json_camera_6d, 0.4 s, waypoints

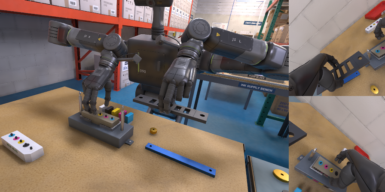R -155 37 564, -9 92 38, -45 30 -84, 55, tips 15 12 124, 24 82 125, 7 82 125, -10 40 66, -22 39 60. L 71 25 470, -10 92 37, 45 -29 84, 44, tips 15 -18 124, 24 -77 125, 6 -77 125, -10 -43 56, -22 -41 51. Base. Camera 1161, 9 -92 -38
{"right": {"position": [-0.155, 0.037, 0.564], "rotation": [0.887, 0.252, -0.387, -0.452, 0.304, -0.839], "gripper": 0.055, "thumb": [0.015, 0.012, 0.124], "index": [0.024, 0.082, 0.125], "middle": [0.007, 0.082, 0.125], "ring": [-0.010, 0.040, 0.066], "little": [-0.022, 0.039, 0.060]}, "left": {"position": [0.071, 0.025, 0.470], "rotation": [-0.887, -0.249, 0.390, 0.452, -0.293, 0.842], "gripper": 0.044, "thumb": [0.015, -0.018, 0.124], "index": [0.024, -0.077, 0.125], "middle": [0.006, -0.077, 0.125], "ring": [-0.010, -0.043, 0.056], "little": [-0.022, -0.041, 0.051]}, "base": [0.000, 0.000, 0.000]}

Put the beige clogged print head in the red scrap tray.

{"right": {"position": [-0.156, 0.070, 0.576], "rotation": [0.887, 0.248, -0.389, -0.452, 0.301, -0.839], "gripper": 0.042, "thumb": [0.015, 0.022, 0.124], "index": [0.024, 0.074, 0.125], "middle": [0.007, 0.073, 0.125], "ring": [-0.010, 0.040, 0.066], "little": [-0.021, 0.039, 0.059]}, "left": {"position": [0.085, 0.027, 0.466], "rotation": [-0.887, -0.245, 0.391, 0.453, -0.294, 0.842], "gripper": 0.029, "thumb": [0.018, -0.052, 0.114], "index": [0.022, -0.058, 0.121], "middle": [0.006, -0.061, 0.121], "ring": [-0.011, -0.043, 0.056], "little": [-0.021, -0.041, 0.051]}, "base": [0.000, 0.000, 0.000]}
